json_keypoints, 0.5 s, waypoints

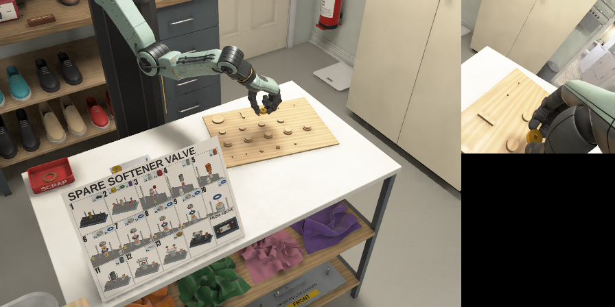R 222 629 90, 0 0 -100, -50 87 0, 19, tips 20 37 148, 31 75 150, 8 75 150, -14 50 70. Base. Camera 1536 791 1042, -73 -16 -66, -20 98 -1
{"arm": {"points": [221.8, 628.6, 210.4, 231.2, 612.3, 90.3, 211.9, 645.8, 90.5], "thumb": [19.5, 37.3, 148.5], "index": [31.1, 75.0, 149.9], "middle": [8.1, 75.0, 149.6], "ring": [-13.8, 50.3, 69.7]}, "base": [0.0, 0.0, 0.000]}

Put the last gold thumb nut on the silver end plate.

{"arm": {"points": [334.2, 574.6, 236.5, 339.9, 564.0, 116.5, 328.4, 584.8, 116.5], "thumb": [21.5, 51.4, 144.8], "index": [29.9, 67.7, 147.9], "middle": [7.8, 68.2, 146.8], "ring": [-13.8, 51.5, 67.2]}, "base": [0.0, -0.1, 0.000]}
